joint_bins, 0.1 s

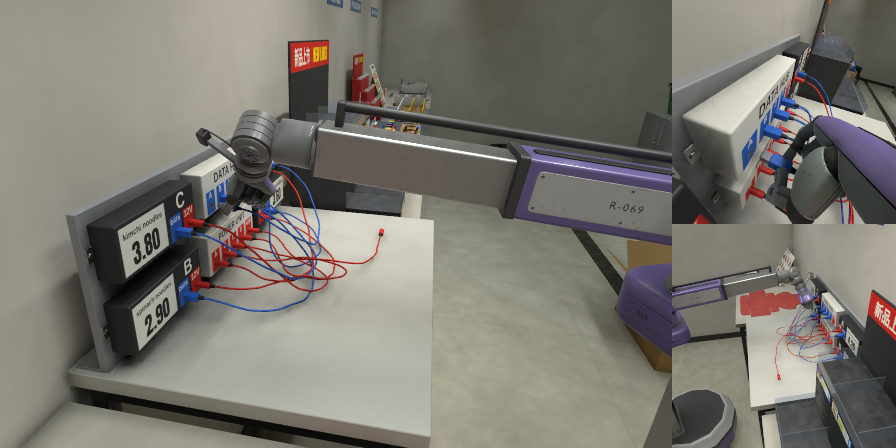R joints 20 96 270 -37 -77 106, 799 -395 1020, 42 -14 -90, -42 -90 -5, 0, tips 20 35 104, 19 61 105, 7 33 70, -8 28 64, -18 31 57. Torso joints 618. Base. Camera 771 468 1354, -19 -90 -39, -98 20 2

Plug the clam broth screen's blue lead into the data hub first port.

129 128 130 131 128 120 0 128 128 128 128 128 128 128 128 128 128 128 128 128 128 128 128 128 128 128
